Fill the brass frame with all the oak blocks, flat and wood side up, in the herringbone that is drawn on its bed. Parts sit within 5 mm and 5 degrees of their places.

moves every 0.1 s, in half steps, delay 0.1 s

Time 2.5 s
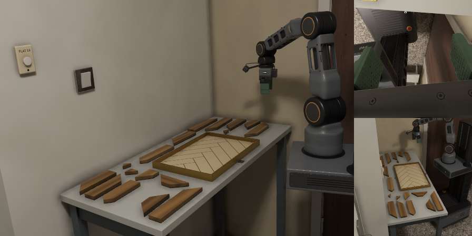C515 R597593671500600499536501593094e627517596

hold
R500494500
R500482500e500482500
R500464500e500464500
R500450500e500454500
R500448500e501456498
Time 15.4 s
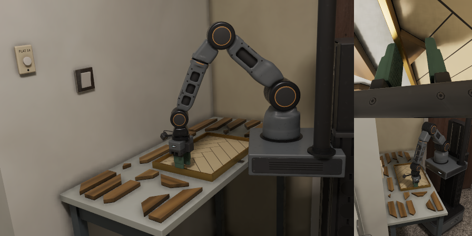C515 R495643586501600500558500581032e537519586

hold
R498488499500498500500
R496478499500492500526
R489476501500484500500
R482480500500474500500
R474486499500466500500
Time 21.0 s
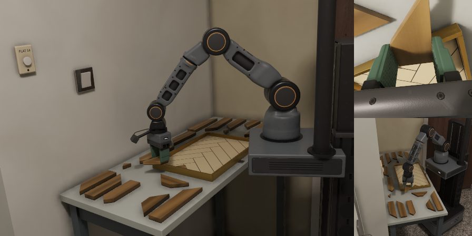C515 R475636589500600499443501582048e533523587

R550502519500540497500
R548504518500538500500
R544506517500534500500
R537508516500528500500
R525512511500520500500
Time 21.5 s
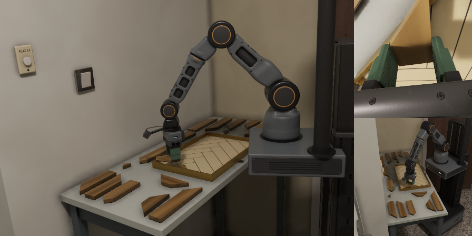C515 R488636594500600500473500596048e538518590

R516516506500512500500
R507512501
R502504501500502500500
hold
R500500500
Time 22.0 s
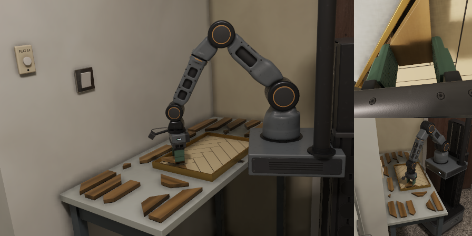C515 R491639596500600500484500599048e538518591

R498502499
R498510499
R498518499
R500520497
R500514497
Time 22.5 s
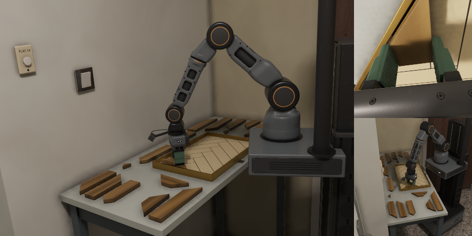C515 R491642595500600500484500599048e537520591

R500510497
R501508498500500500510
R500504500500500500507
hold
hold
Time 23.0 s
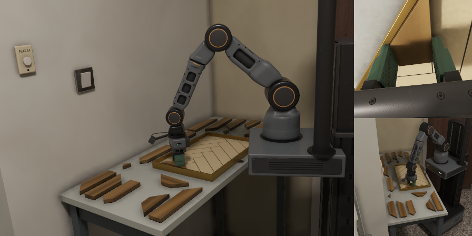C515 R491644595500600500484500599048e535521591

hold
hold
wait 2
R496488502
R487478502500498500475
R467474508500490500500
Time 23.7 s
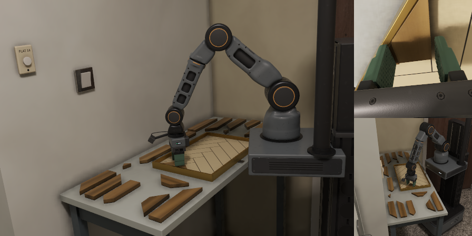C515 R490642595500600500484500599055e535521591

R447478515500484500500
R424484521500478500500
R411490524500474500500
R401496526500472500500
R400500527500472500500
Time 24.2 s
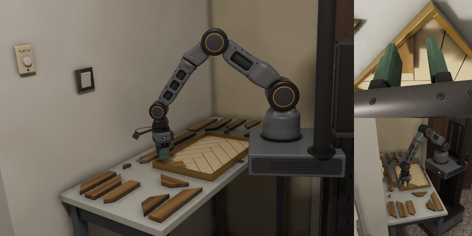C515 R473638599501600499466501594031e532525592

R401500528500472500500
R401500528500472500500
R400502527500472503500
R404506525500474503500
R415510522502478501500
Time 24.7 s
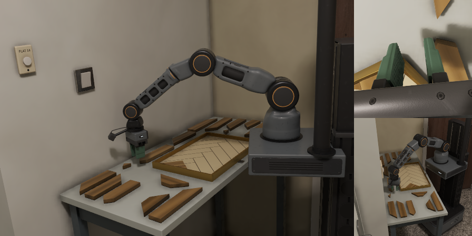C515 R447638606501600499443501582030e520543595

R432516518502482501500
R458520512499488502500
R479522506499494502500
R493514502
R497506500
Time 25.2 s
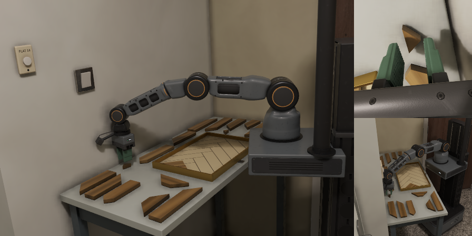C515 R435643609501600499434502575030e514566597

hold
hold
R500512500
R500522500
R500526500
R500518500
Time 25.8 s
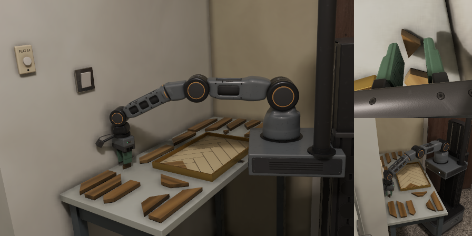C515 R435645609501600499434501575030e514569597

R500510500
hold
hold
R500500500500500500480
hold
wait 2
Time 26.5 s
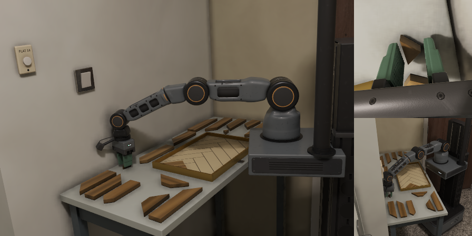C515 R434648609500600499434501575030e514571597

hold
hold
hold
hold
R500484500
R503466503
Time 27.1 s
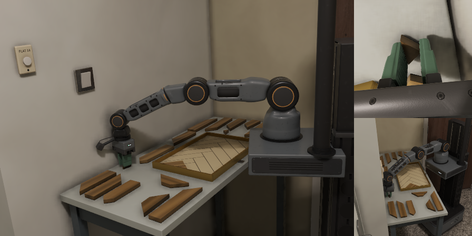C515 R434648609501600499434501575020e514571597

R517450514500508500500
R535446530500516500500
R559456548500528500500
R577472558500536500500
R585488563501540498500
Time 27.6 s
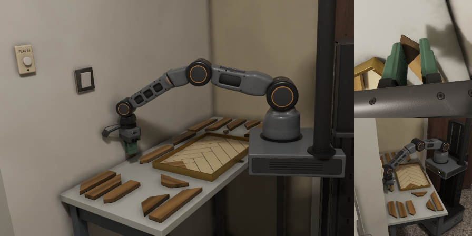C515 R443637616500600499446501584020e517553600

R588496560501540498500
R589500556498540499500
R590500554498540499500
R590500552501542498500
R591502547501540498500
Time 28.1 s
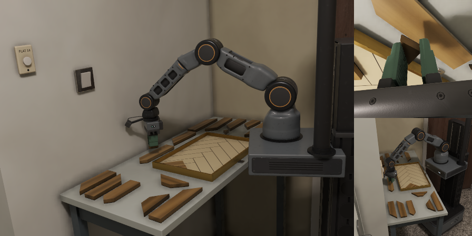C515 R466636632500600499480501598020e528535608

R592500543500540500500
R592500540500540500500
R592500537500540500500
R592500534500540497500
R594500531500540497500
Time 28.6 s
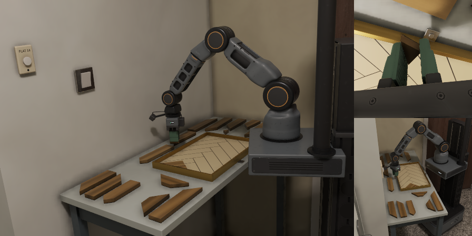C515 R490636643499600499516501599020e539525614

R596500527500542500500
R597500523500540500500
R596500520500540500500
R598500518501540498500
R599500514500540497500
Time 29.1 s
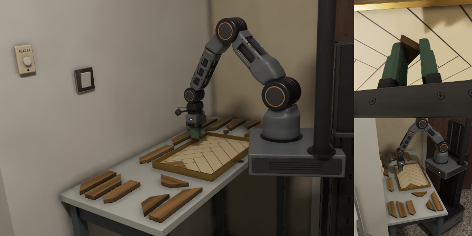C515 R515636650499600499551501586020e551517618

R600500510498540499500
R600500507500542500500
R602500504500540500500
R602500501501540498500
R603500497501540498500
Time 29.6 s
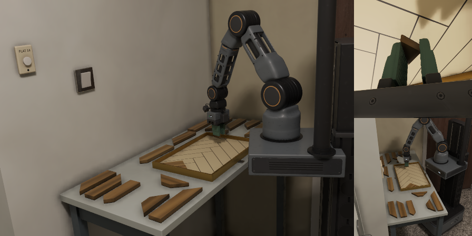C515 R541636652499600499578501562020e564511620

R606500494500540500500
R606502491498540499500
R603504488498540499500
R594506486500536497500
R583508487501530498500
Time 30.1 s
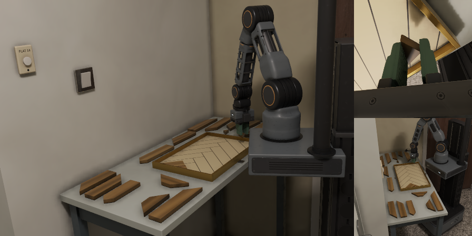C515 R568636651499600499595501530020e577508621

R558514492501522498500
R534516495500512500500
R514512496498504499500
hold
hold
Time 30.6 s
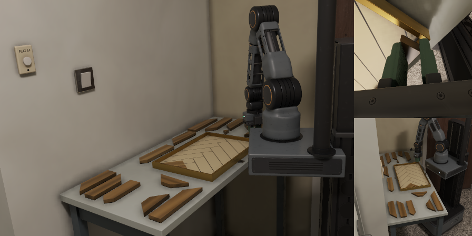C515 R579639649500600499599500516020e584508623

R499500502
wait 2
R500502500500502500500
R497506500500504500500
R497512500
R500514500
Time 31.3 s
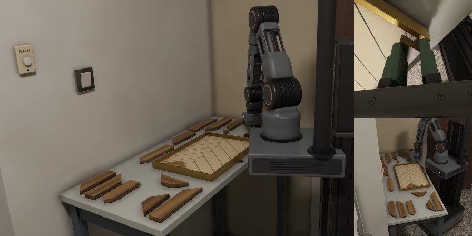C515 R578640649500600499599500515020e583509624

R504514501
R507514501
R504512501
R502506501502500501510
R500502500500500500507
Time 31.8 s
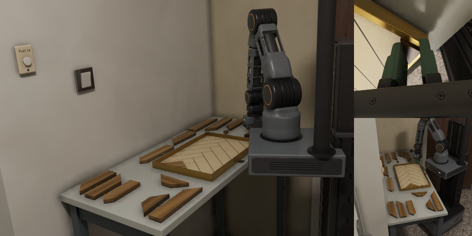C515 R579643649500600499599500515020e583511628

hold
hold
hold
hold
hold
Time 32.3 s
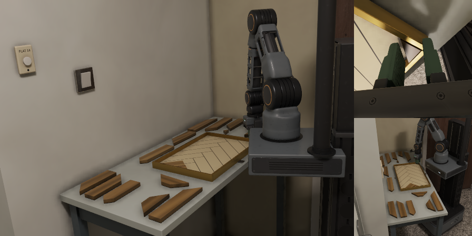C515 R579643649500600499599500515027e583511628

hold
R499488504500502500500
R494478510500506500503
R484474531502512501500
R472480550500518500500
R463486571500526500500
R455492583500530500500
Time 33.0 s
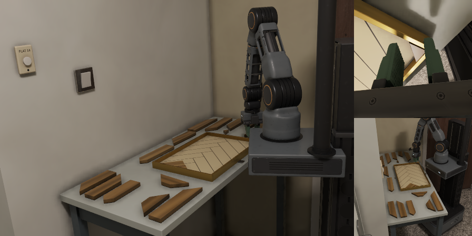C515 R576639655500600500600500507030e582510626

R451496590500532500500
R451498593500534500500
R450500594500534500500
R451500593500534500500
R451502590500534500500
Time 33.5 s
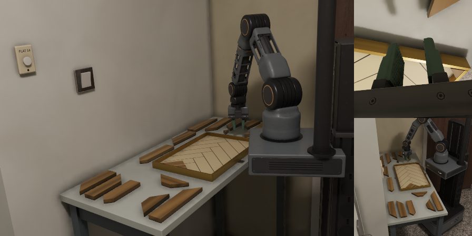C515 R563638678500600499598500478030e577517634

R453504589502532501500
R460510577502528501500
R468516562502522501500
R479520540500514500500
R489522519501508498500
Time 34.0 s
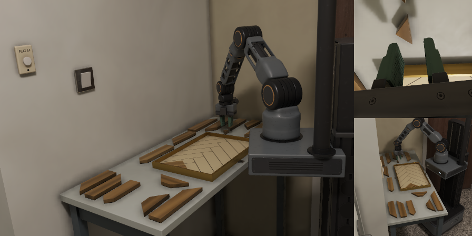C515 R552640698500600499588500453030e571528644

R498514506
R500506500502500501500
hold
hold
R501510498
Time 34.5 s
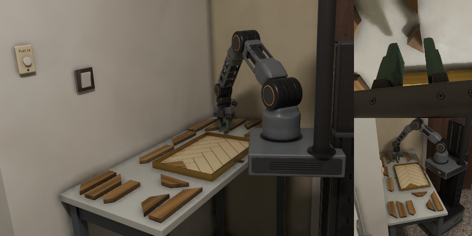C515 R550643701500600499587500450030e570532646

R501522498
R501524498
R500518500
R500510500
R500504500
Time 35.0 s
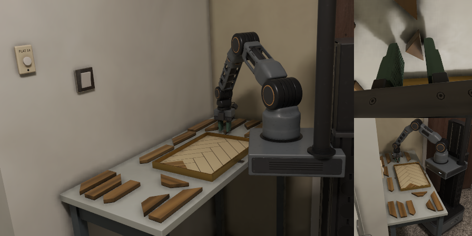C515 R551647700500600499587500450030e570534647

hold
R500498500500500500480
R500500500
hold
hold
hold
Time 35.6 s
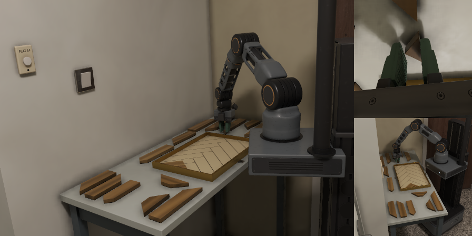C515 R551648701500600499587500450021e569534648

hold
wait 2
R500486500
R498470499
R493454496500508500500
R485450490500516500500
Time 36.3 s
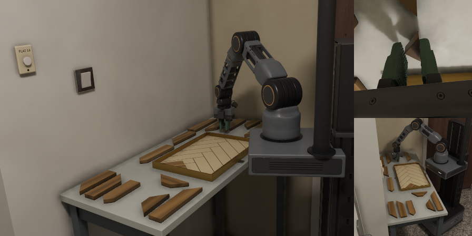C515 R550644700500600500586500450021e570532646

R475460483500526500500
R467474480500534500500
R463486479500538500500
R463492479500538500500
R464496477500538500500
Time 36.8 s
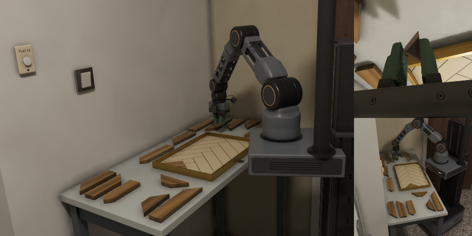C515 R543636696500600500570500428021e568526641

R463498479500538500500
R463500479499538502500
R463502479499538502500
R466502478500538500500
R466504478500536500500
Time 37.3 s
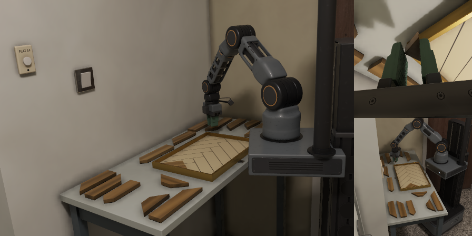C515 R534636690500600499541500409021e563526638

R469506481500532500500
R473508485500528500500
R481512489500520500500
R488516492500512500500
R495512496
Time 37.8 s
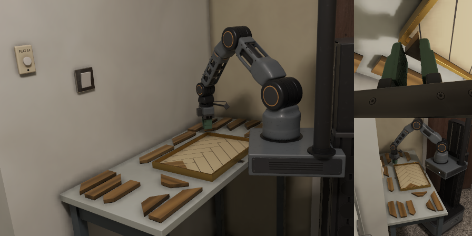C515 R527638686500600499518499402021e559526636

hold
hold
R500508500
R500518500
R499520504
R499516507
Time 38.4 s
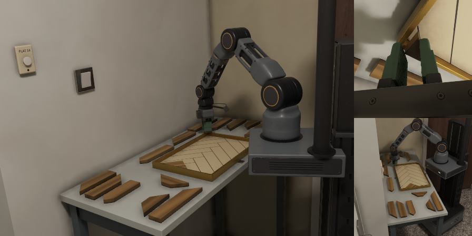C515 R527641685500600499517499401021e558528637

R500510506
R499508504502500501510
R497504503502500501507
hold
hold
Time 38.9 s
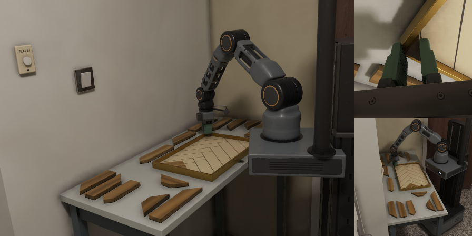C515 R527643686500600500516500401024e557530639

hold
hold
hold
hold
R506488502
R512478508500496500531
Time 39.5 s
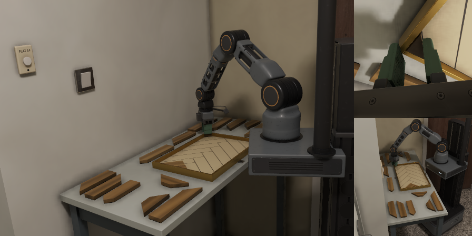C515 R527644686500600500517500401028e557530639

R533474520500490500500
R553478533500484500500
R574486546498478499500
R585492555500474500500
R592496558500472500500
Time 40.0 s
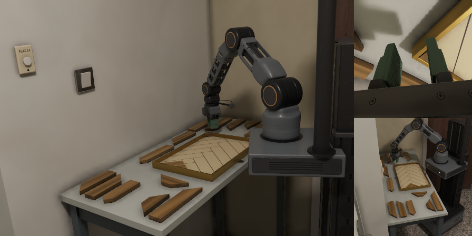C515 R537638693500600499527500404041e564528640

R594500557500472500500
R594500557500472500500
R592500558501470498500
R594500560501470498500
R592500558501472498500
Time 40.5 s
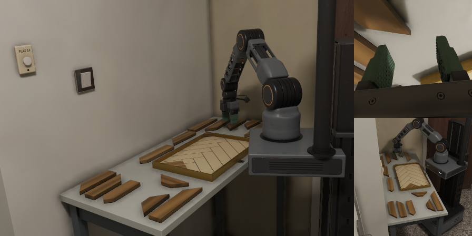C515 R561638708499600499551500414059e576531647

R594502557500472500500
R589504556500472500500
R580508551500476500500
R565514541501480498500
R542520525501486498500
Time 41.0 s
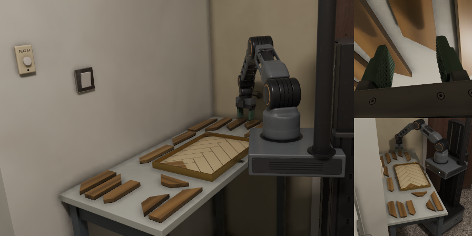C515 R583639724499600499570500429059e588540654

R521524513
R506516505
hold
hold
hold
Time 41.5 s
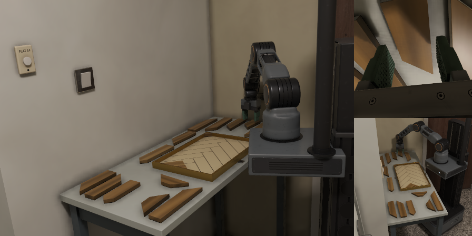C515 R589643727499600500574500433059e591546657

R500512500500498500500
R500524500
R498526499
R498518499
hold
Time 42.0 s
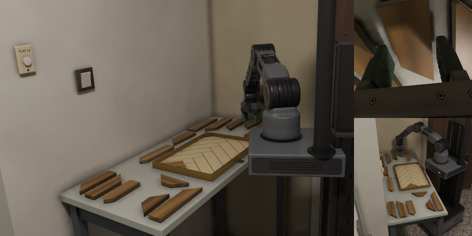C515 R589647727499600500575500434059e591548658

hold
hold
R500500500500500500480
hold
hold
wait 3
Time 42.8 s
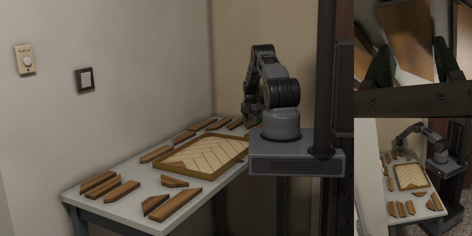C515 R589648727499600500575500434049e590549658

hold
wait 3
R500484500
R498466499500498500500
R489450482500496500500
R476446461500492500500
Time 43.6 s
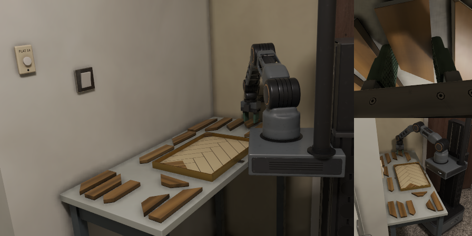C515 R589645727499600500575500434048e590546657

R458456435500488500500
R445474413500484500500
R436490403498482499500
R436496400498482499500
R437500401499482502500
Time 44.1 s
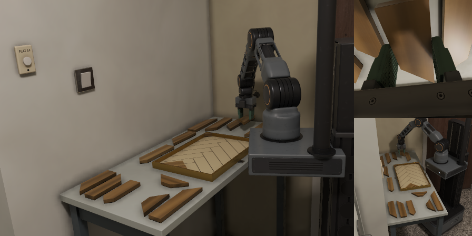C515 R578636710500600500582500443048e585529647

R437500401499482502500
R437500401499482502500
R437500401500482500500
R437500401500482500500
R435500401498482499500
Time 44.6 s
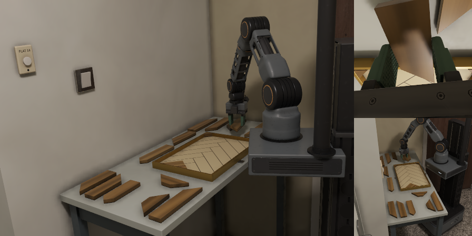C515 R563636684500600500590500457048e577517635

R435500401497482500500
R436500403499482502500
R437500401499482502500
R436500400500482500500
R435500401500482500500
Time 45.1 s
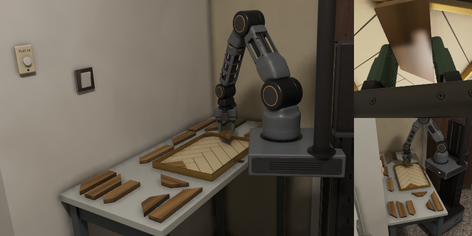C515 R547635657500600500596500472048e568511622

R436500403499482502500
R436500403499482502500
R435500401499482502500
R434500398499482502500
R434500398497482500500
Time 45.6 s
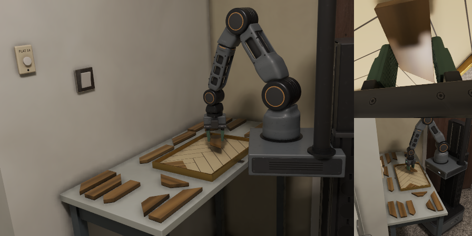C515 R531635632500600501599500488048e559508609

R435500401497480500500
R435500401500480500500
R435500401500482500500
R435502401499484502500
R441504412497484500500
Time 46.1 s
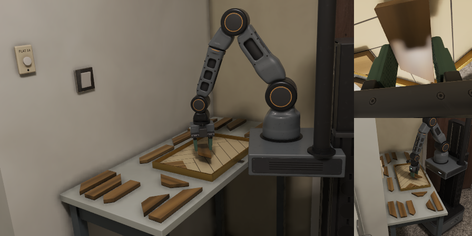C515 R516635605501600501600499506048e551509596

R451508426497486500500
R464514447499490502500
R476518469
R489512488500498500500
hold
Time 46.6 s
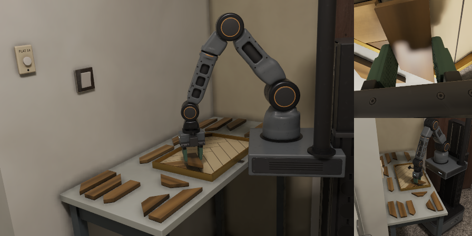C515 R505638588500600500599500516048e544513587

hold
hold
R500510500
R498520499
R497522497
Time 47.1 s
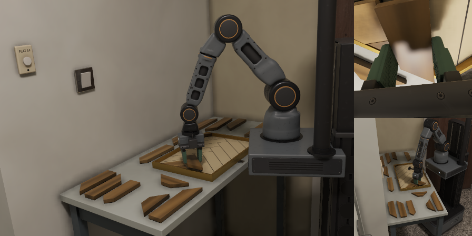C515 R505640588500600500599500516048e543514587

R494516498
R496510499
R497508497500500500510
R497504497499500502507
hold
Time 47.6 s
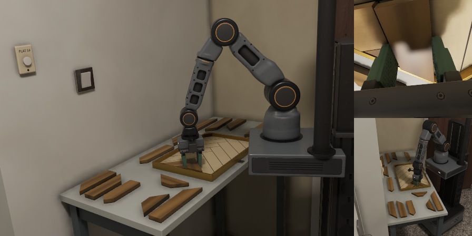C515 R505644588501600500599499516048e540517587

hold
hold
hold
hold
hold
R496488499500502500500
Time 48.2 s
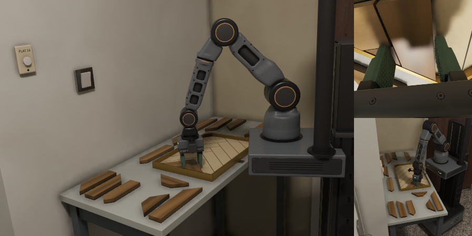C515 R504644588500600500599500516055e540517587

R487476494500504500503
R466472481500512500500
R445478469500518500500
R423486457500526500500
R411492450500530500500
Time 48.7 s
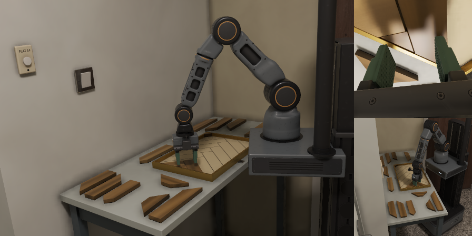C515 R498639584500600500600500509055e541516584

R405498447500532500500
R403500448500532500500
R403500448500532500500
R403498448500532500500
R405500447499532502500
